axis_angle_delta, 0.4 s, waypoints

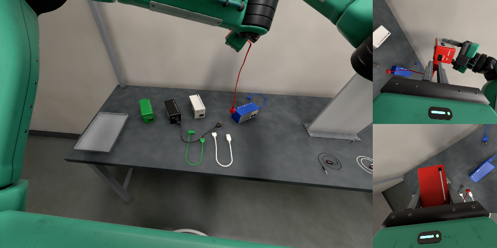R 836 -127 414, 25 39 -88, -21 -87 -45, 60. L 691 -108 445, 88 -10 -46, 36 -49 79, 12. Camera 136 7 611, 67 7 -74, 11 -99 0

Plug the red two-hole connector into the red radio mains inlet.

right position: -1.9 -0.1 1.2; rotation: 0.82 0.44 -0.36 0.7; gripper: 5.0
left position: 0.2 -1.5 0.3; rotation: 0.75 -0.39 0.53 2.0; gripper: 0.0
